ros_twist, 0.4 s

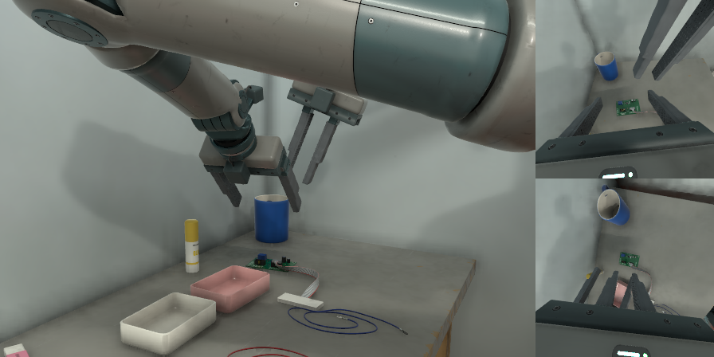R 634 314 185, 19 30 -93, -55 -75 -36, 30. L 642 374 133, 59 -43 -68, -59 -81 0, 106. Camera -239 615 329, 95 -26 -17, -27 -96 0

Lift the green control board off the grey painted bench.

right_twist: {linear: {x: 0.000, y: 0.002, z: -0.095}, angular: {x: 0.00, y: 0.00, z: 0.00}}
right_gripper: {position: 0.030}
left_twist: {linear: {x: -0.001, y: 0.001, z: -0.093}, angular: {x: 0.00, y: 0.00, z: 0.00}}
left_gripper: {position: 0.106}
